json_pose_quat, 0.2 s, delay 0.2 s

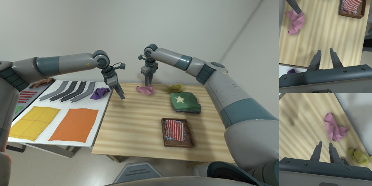R 694 -144 162, -1 0 -100, 58 -81 0, 28. L 562 59 196, -4 -26 -97, -99 -14 8, 36. Base. Camera 137 -9 660, 68 -8 -73, -11 -99 0
{"right": {"position": [0.694, -0.144, 0.162], "rotation": [0.001, 0.952, 0.305, -0.003], "gripper": 0.028}, "left": {"position": [0.562, 0.059, 0.196], "rotation": [0.111, 0.750, -0.648, 0.068], "gripper": 0.036}, "base": [0.000, 0.000, 0.000]}

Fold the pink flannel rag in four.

{"right": {"position": [0.708, -0.137, 0.147], "rotation": [0.002, 0.990, 0.144, -0.001]}, "left": {"position": [0.558, 0.073, 0.195], "rotation": [0.134, 0.731, -0.664, 0.083]}, "base": [0.000, 0.000, 0.001]}
